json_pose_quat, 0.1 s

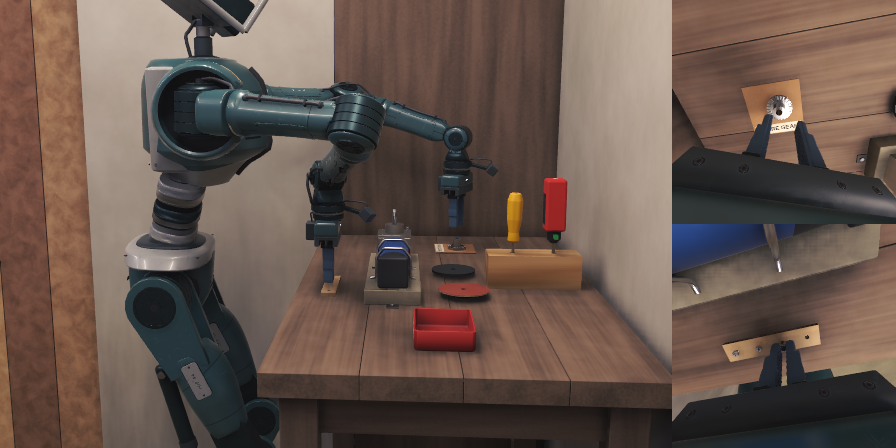R 285 -93 30, 0 1 -100, -10 -99 -1, 8. L 609 267 75, 0 0 -100, -47 -88 0, 32. Base. Camera 261 -1748 448, 2 98 -18, 100 -2 0
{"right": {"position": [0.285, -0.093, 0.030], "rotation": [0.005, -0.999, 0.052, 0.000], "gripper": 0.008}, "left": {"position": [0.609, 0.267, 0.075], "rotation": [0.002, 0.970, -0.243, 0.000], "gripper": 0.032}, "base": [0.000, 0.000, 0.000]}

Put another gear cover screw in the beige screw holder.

{"right": {"position": [0.285, -0.093, 0.028], "rotation": [0.004, -0.999, 0.052, 0.000], "gripper": 0.005}}
